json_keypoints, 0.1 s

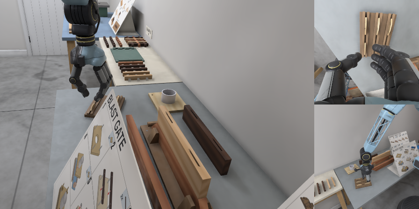R 328 584 888, 6 -2 -100, 98 -17 6, 26, tips 0 -26 176, 30 24 178, 0 24 178, -30 24 178. Camera 454 -214 1305, 12 86 -50, 99 -10 8
{"arm": {"points": [320.3, 586.0, 1008.0, 304.9, 587.9, 886.8, 350.4, 580.1, 889.7], "thumb": [0.0, -25.9, 175.6], "index": [30.3, 23.6, 178.0], "middle": [0.0, 23.7, 178.5], "ring": [-30.3, 23.8, 178.2]}}

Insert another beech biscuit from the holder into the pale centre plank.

{"arm": {"points": [318.6, 586.4, 987.9, 303.1, 589.3, 866.6, 348.9, 581.4, 869.6], "thumb": [0.0, -26.4, 175.6], "index": [30.3, 23.2, 177.9], "middle": [0.0, 23.3, 178.4], "ring": [-30.3, 23.3, 178.2]}}
